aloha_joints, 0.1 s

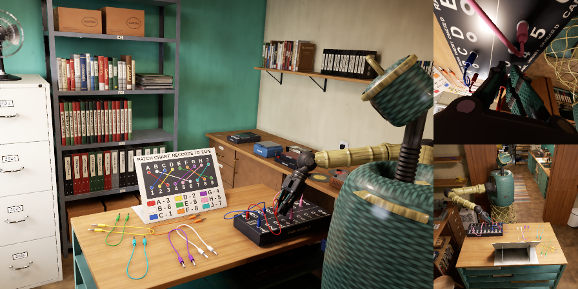R joints 144 82 30 128 -69 -55 -38, 557 -321 933, 14 51 -85, -96 28 1, 12. Torso joints 597. Camera -149 907 1575, 64 -72 -26, -74 -67 5
[2.513, 1.424, 0.529, 2.239, -1.197, -0.956, -0.669, 0.11, 0.597]

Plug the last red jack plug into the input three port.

[2.509, 1.425, 0.525, 2.241, -1.203, -0.950, -0.668, 0.00, 0.597]
